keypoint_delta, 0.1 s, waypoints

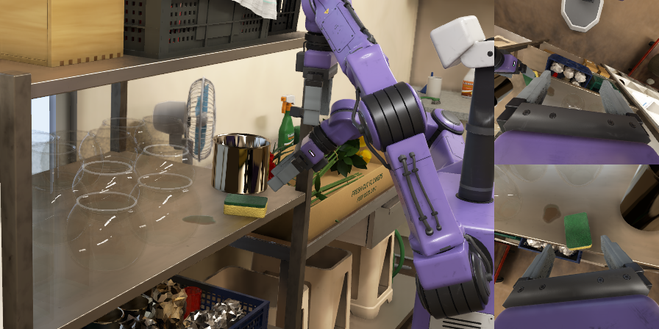R 99 518 1791, -70 71 8, 12 1 99, 88. L 153 313 1541, 0 100 0, -27 0 -96, 94. Camera 607, 2 26 96, 100 -6 0

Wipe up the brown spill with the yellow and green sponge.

R477517502503503501504503501 L499500500
